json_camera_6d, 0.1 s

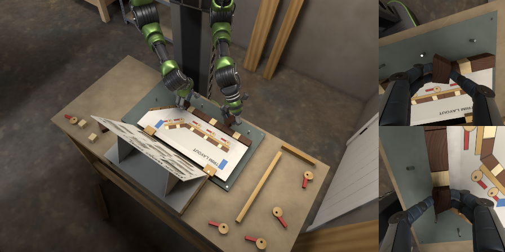R -20 -114 1276, -1 54 84, -59 68 -44, 28, tips 0 -23 144, 12 22 146, -12 22 146. L 188 -28 1187, 2 53 85, 55 71 -45, 28, tips 0 22 144, 12 -23 146, -12 -23 146. Base. Camera 1094, -1 -53 -85
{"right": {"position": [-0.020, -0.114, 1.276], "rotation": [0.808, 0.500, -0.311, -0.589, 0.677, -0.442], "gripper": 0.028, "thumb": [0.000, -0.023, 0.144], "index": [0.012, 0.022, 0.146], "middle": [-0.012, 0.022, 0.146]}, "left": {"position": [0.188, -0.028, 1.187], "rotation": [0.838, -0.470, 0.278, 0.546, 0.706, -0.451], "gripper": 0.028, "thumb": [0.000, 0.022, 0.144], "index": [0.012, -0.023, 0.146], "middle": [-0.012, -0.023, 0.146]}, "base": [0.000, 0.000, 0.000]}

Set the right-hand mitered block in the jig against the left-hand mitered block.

{"right": {"position": [-0.020, -0.110, 1.280], "rotation": [0.808, 0.500, -0.312, -0.589, 0.676, -0.443], "gripper": 0.013, "thumb": [0.000, 0.003, 0.134], "index": [0.012, -0.001, 0.137], "middle": [-0.012, -0.001, 0.137]}, "left": {"position": [0.188, -0.028, 1.187], "rotation": [0.838, -0.470, 0.279, 0.546, 0.706, -0.451], "gripper": 0.013, "thumb": [0.000, -0.005, 0.132], "index": [0.012, 0.000, 0.137], "middle": [-0.012, 0.000, 0.137]}, "base": [0.000, 0.000, 0.000]}
